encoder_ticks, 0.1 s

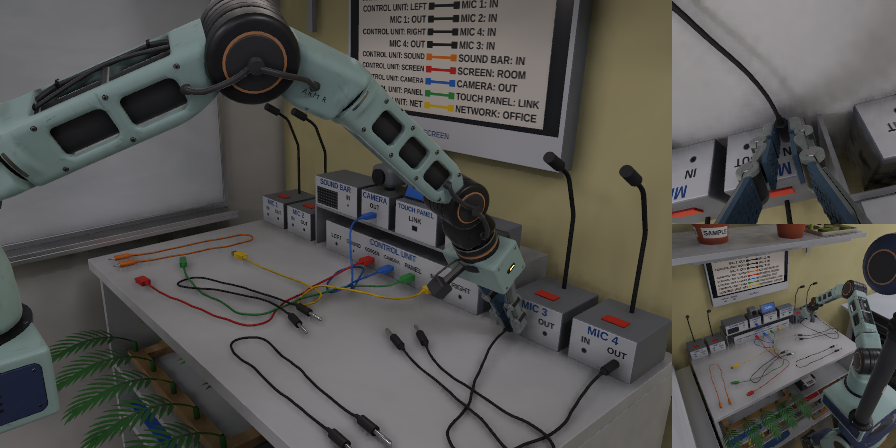R joints 34 61 22 74 -15 16 -15, 756 -211 860, 56 0 -83, -1 100 0, 13. Torso joints 368. Base. Camera -4 -707 1309, 59 74 -32, 78 -62 0
2430,2738,2303,2891,1878,2233,1876,13,368,0,0,2048

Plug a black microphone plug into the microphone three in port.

2434,2740,2308,2894,1878,2223,1873,0,368,0,0,2048
